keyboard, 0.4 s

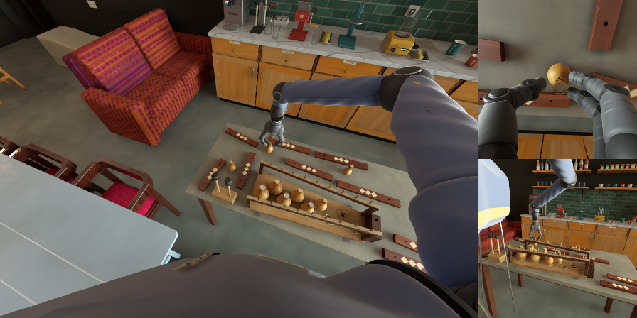R 194 853 716, 0 100 1, -93 -1 37, 37, tips 0 -30 176, 15 29 178, -15 29 178. Base. Camera 935, 0 82 57, 100 0 0

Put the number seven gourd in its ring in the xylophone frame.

> f2 x9 thumb 0 4 0 index 0 -4 0 middle 0 -5 0
